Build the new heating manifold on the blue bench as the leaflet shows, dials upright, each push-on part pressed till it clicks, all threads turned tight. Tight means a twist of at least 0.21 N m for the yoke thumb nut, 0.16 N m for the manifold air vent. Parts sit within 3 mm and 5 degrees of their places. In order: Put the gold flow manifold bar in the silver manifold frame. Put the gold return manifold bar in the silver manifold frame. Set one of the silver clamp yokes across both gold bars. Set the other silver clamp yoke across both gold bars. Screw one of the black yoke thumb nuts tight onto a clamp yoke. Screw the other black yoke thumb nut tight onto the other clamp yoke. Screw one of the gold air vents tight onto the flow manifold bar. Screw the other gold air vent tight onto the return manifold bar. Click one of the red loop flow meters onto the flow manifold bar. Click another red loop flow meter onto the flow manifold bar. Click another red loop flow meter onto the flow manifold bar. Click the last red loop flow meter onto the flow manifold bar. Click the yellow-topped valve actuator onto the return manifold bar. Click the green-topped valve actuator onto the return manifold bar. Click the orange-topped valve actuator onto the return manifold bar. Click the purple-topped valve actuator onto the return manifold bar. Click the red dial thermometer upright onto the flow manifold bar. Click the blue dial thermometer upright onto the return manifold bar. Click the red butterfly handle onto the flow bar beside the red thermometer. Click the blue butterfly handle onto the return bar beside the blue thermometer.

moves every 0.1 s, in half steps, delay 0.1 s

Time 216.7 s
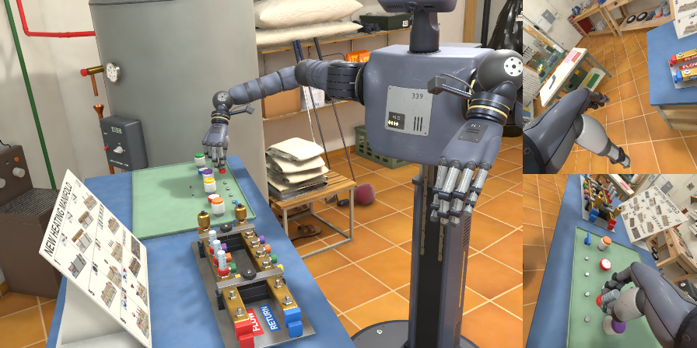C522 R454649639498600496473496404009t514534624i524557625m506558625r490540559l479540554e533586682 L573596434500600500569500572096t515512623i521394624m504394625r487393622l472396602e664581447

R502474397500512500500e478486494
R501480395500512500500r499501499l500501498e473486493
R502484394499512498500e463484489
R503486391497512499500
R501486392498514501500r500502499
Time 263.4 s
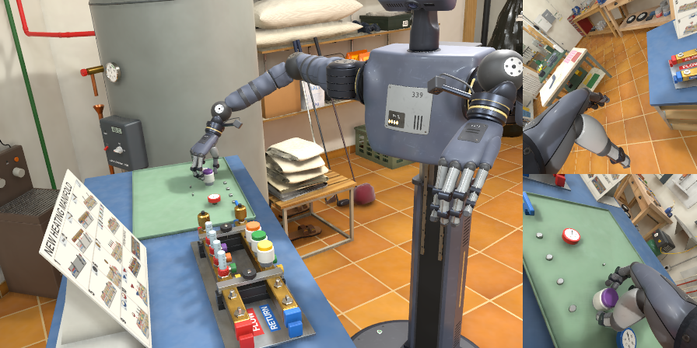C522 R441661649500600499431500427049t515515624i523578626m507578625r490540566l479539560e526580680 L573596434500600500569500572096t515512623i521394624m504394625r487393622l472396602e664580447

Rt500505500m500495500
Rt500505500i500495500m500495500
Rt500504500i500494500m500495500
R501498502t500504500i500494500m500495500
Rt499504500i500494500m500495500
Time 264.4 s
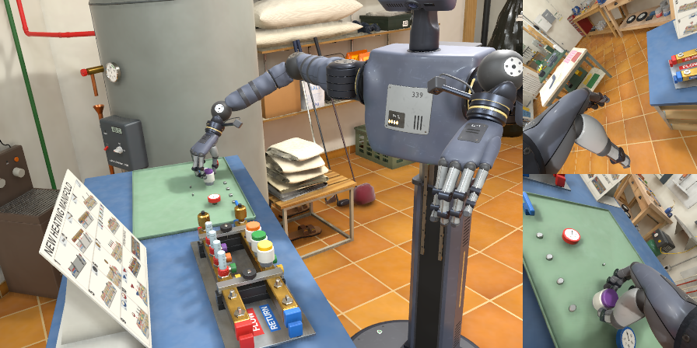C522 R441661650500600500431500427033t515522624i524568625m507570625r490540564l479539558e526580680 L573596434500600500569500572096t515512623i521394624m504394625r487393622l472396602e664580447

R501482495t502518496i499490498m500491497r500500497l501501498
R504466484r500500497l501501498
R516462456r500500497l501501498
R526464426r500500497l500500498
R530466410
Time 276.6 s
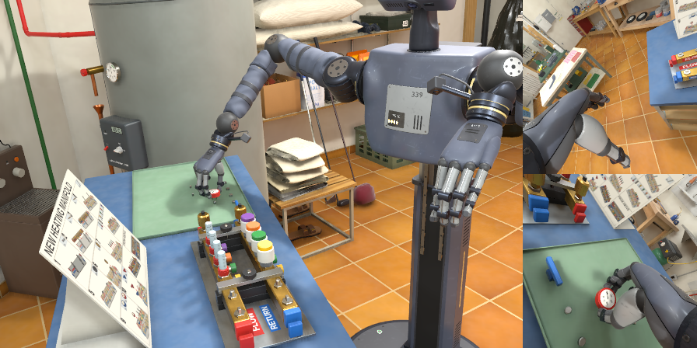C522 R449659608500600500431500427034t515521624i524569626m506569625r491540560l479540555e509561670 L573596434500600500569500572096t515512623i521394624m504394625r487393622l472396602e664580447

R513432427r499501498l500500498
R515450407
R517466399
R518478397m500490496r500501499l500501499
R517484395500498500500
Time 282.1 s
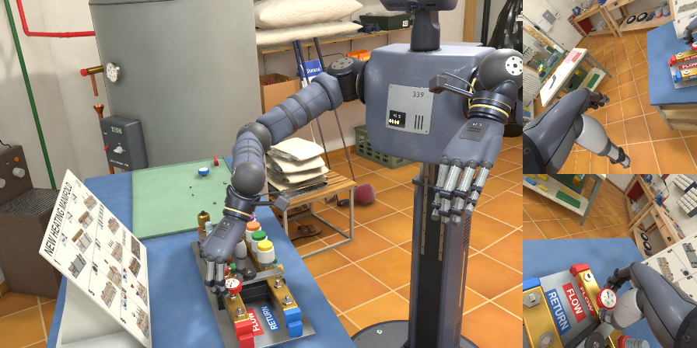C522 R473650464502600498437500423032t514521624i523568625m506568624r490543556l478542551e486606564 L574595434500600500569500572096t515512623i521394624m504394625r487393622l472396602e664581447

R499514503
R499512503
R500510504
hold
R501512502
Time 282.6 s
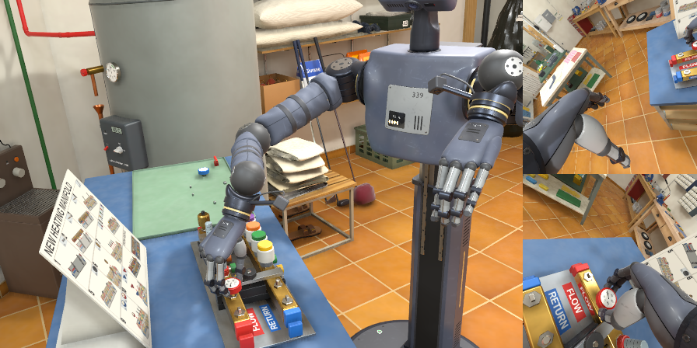C522 R473650464502600499437501423032t514521624i523569625m506568625r490543556l478542551e486606564 L574596434500600500569500572096t515512623i521394624m504394625r487393622l472396602e664581447

hold
hold
R502510503498502497500t505543482i498478493m499480491
R500510504495504496500
R500518504
R502528503t506543481i496478492
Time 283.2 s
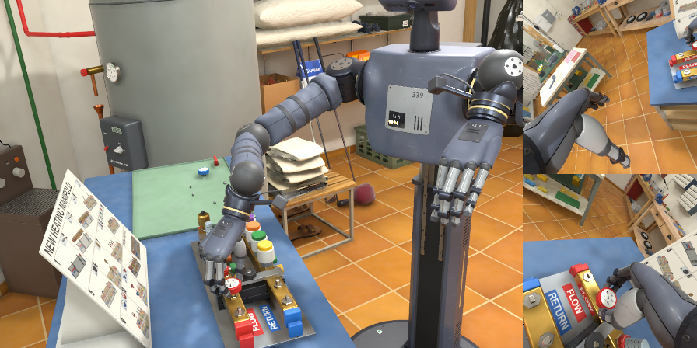C522 R473650464504600497436500424032t514521624i525568625m506568624r490543556l478542551e486606565 L573596434500600500569500572096t515512623i521394624m504394625r487393622l472396602e664581447

R502536503e503508501
R501542502
R501546502
hold
R501536502
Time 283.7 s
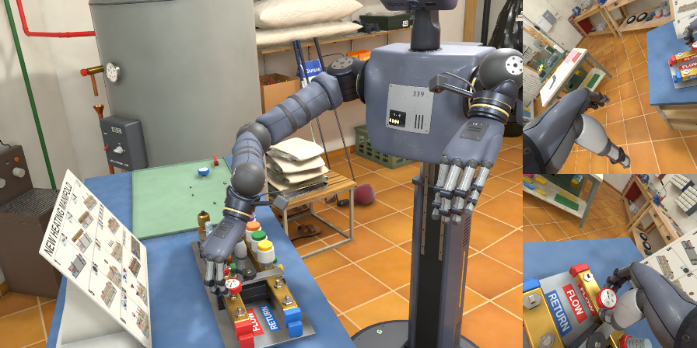C522 R473651464503600495435499424032t514521624i524568625m506568623r490543556l478542551e486607565 L574595434500600500569500572096t515512623i521394624m504394625r487393622l472396602e664580447

hold
R502524503
R502512503
R501508502
R501504502
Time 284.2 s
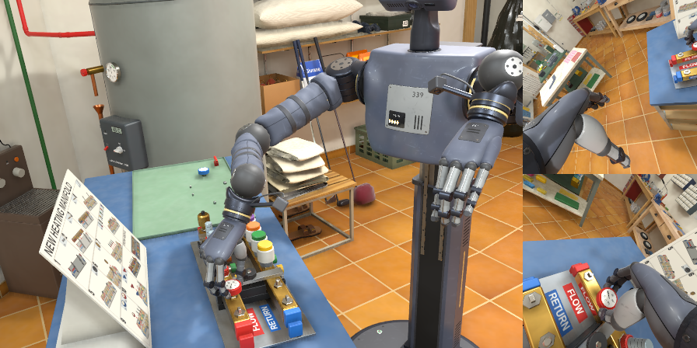C522 R473651464504600496435500424032t514521624i524568625m506568623r490543556l478542551e486607566 L573596434500600500569500572096t515512623i521394624m504394625r487393622l472396602e664581447

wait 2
Rt504534488i497484495m500485495
Rt501512498i499494499m500495499
Rt500499500i500501500m500501500
Rt500498500i500502500m500502500
Rt500497500i500503500m500503500
Rt500496500i500503500m500503500
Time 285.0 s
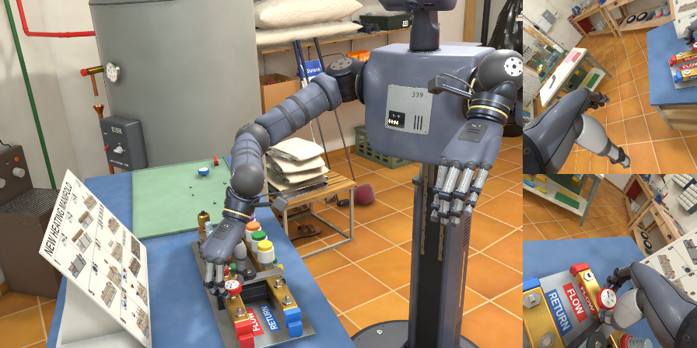C522 R473651464504600497435500424037t514519624i524570625m506570624r490543556l478542551e486607566 L573596434500600500569500572096t515512623i521394624m504394625r487393622l472396602e664580447

Rt501492500i500510500m500510501r500500503l500498504
Rt501495500i500508500r500499503l500499503
Ri499505500m500506501r500498507l501498506
Rr500499504
Rt500501500l500500503
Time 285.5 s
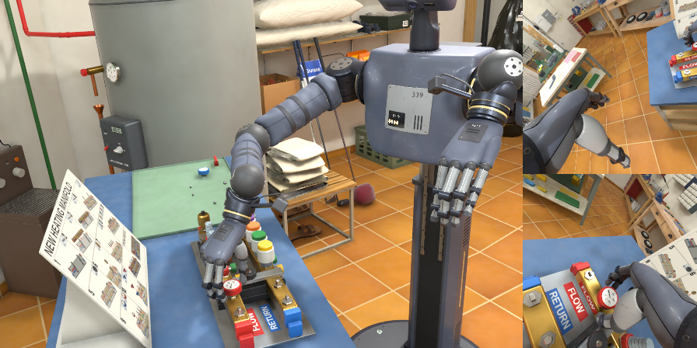C522 R473652464504600497435501424053t515512624i524580625m506581625r490541561l478539556e486607566 L573596434500600500569500572096t515512623i521394624m504394625r487393622l472396602e664580447

Rr500500502l500500502
R501496502t500501501
R501478502r500500502
R499454503r500500502l501500501
R496428514
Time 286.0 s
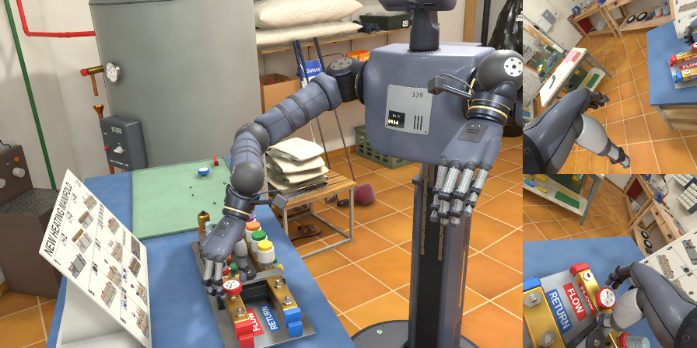C522 R473648464504600497435501424052t515513625i524580625m506581625r490541564l478539559e485606566 L573596434500600500569500572096t515512623i521394624m504394625r487393622l472396602e664580447

R493416532
R487424561r500499501e467468550
R483446585e462476574
R479470598
R479490606502502499500
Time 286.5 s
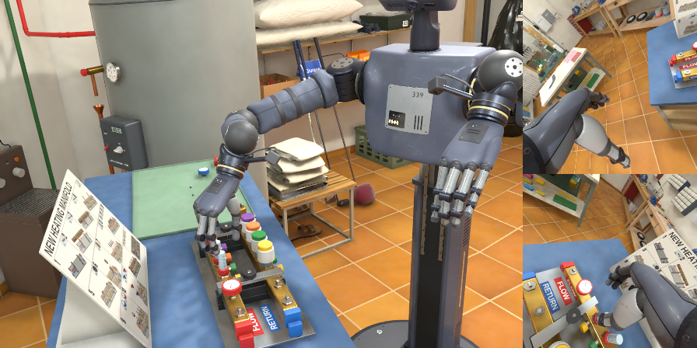C522 R471630479504600497435500424052t515514625i524580625m506581625r490540566l479539559e478599576 L574596434500600500569500572096t515512623i521394624m504394625r487393622l472396602e664580447

R478504608
R480510607
R480514607
R480514607501500502500
R478512608e508480612
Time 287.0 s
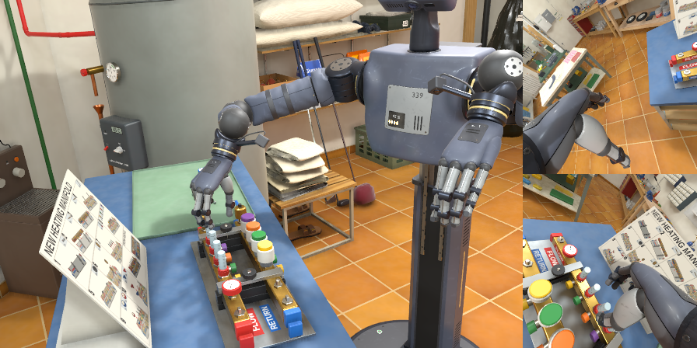C522 R465632508503600497434500424052t515514625i524580625m506581625r490540566l479539559e474599604 L573596434500600500569500572096t515512623i521394624m504394625r487393622l472396602e664581447

R480512607e515472607
R480512607502500499500e523470610
R479512606e530464605
R479512606502502499500
R479512606
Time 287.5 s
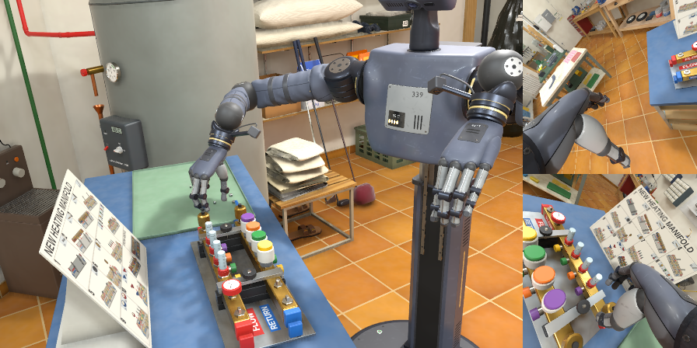C522 R459635537503600498434500425052t515514625i524580625m506581625r490540566l479539559e479592634 L573596434500600500569500572096t515512623i521394624m504394625r487393622l472396602e664580447

R482512606
R479512606501500502500
R479512606
R479512606
R479512606500502500500
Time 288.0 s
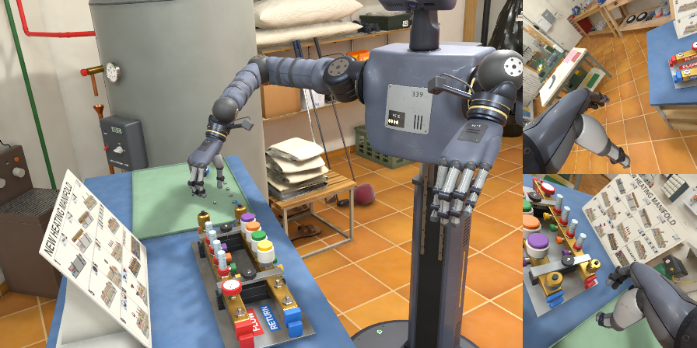C522 R454638566502600498434500425052t515514625i524580625m506581625r490540566l479539559e493576658 L573596434500600500569500572096t515512623i521394624m504394625r487393622l472396602e664580447

R479510606e558446543
R480510607e555454535
R479512606e549462527
R479512606503502501500
R479512606
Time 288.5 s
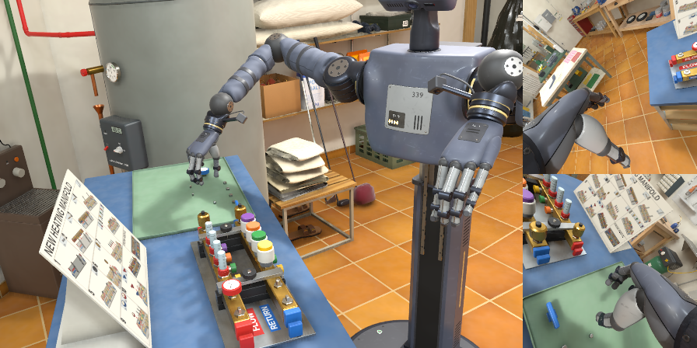C522 R448641595502600498433500426052t515514625i523580625m506581625r490540566l479539559e508562669 L573596434500600500569500572096t515512623i521394624m504394625r487393622l472396602e664580447

R480512607
R480512607
R479512606
R479512606501500502500
R481512605
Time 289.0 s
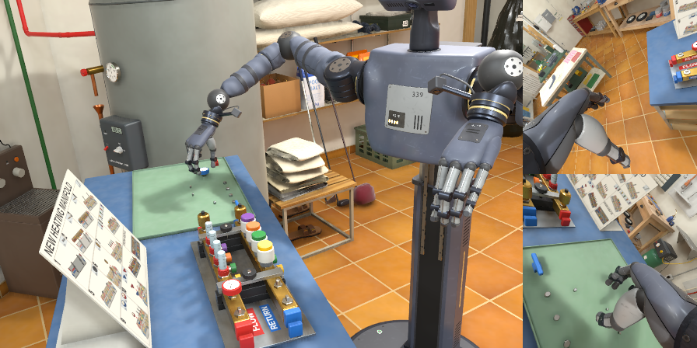C522 R442644624501600499432500427052t515514625i523580625m506581625r490540566l479539559e519561675 L573596434500600500569500572096t515512623i521394624m504394625r487393622l472396602e664580447

R481512605
R479512606
R480514603
R481518597503502501500
R481522593
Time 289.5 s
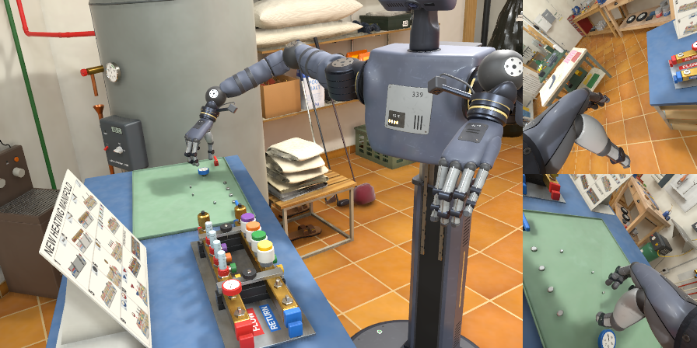C522 R437648652501600499432500427052t515514625i523580625m506581625r490540566l479539559e524570679 L573596434500600500569500572096t515512623i521394624m504394625r487393622l472396602e664580447

R483530585
R486540571
R492542545
R496538521
R500524507
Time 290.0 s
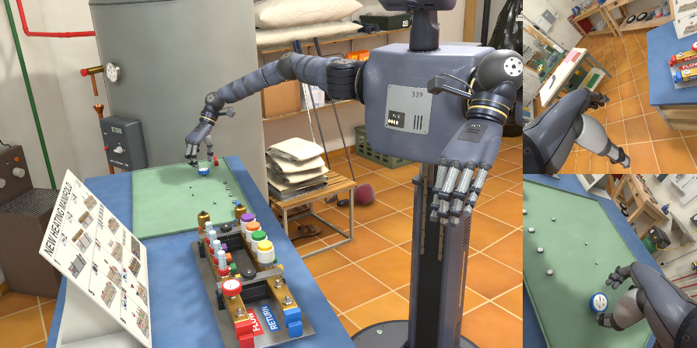C522 R434658670500600500432500427052t515514625i523580625m506581625r490540566l479539559e519579677 L573596434500600500569500572096t515512623i521394624m504394625r487393622l472396602e664580447

hold
hold
R499498498
hold
hold
R500510500
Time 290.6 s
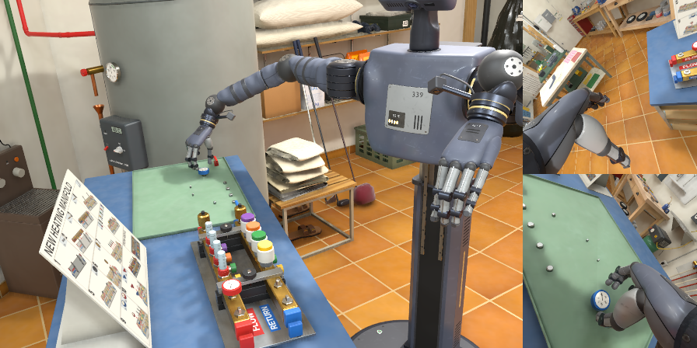C522 R433660671500600500431500427052t515514625i523580625m506581625r490540566l479539559e518580677 L573596434500600500569500572096t515512623i521394624m504394625r487393622l472396602e664580447

R500522500
R499524498e496522498
R499520498e502524499
R500512500e502512499
hold
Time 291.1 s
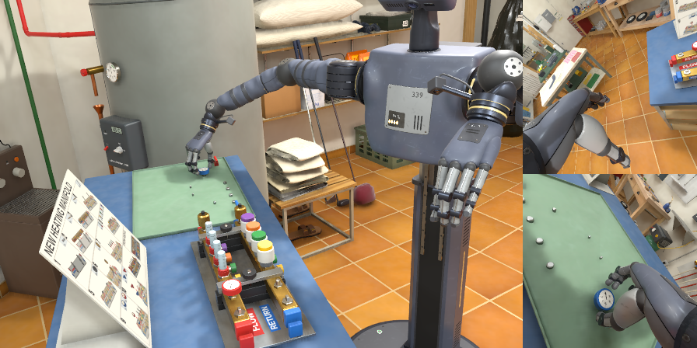C522 R433664670500600500431500427052t515514625i523580625m506581625r490540566l479539559e518584676 L573596434500600500569500572096t515512623i521394624m504394625r487393622l472396602e664580447

hold
hold
Rt500504500i500496500m500496500
Rt500505500i500495500m500495500
R502502499t500505500m500495500
Rt500505500i500496500m500495500
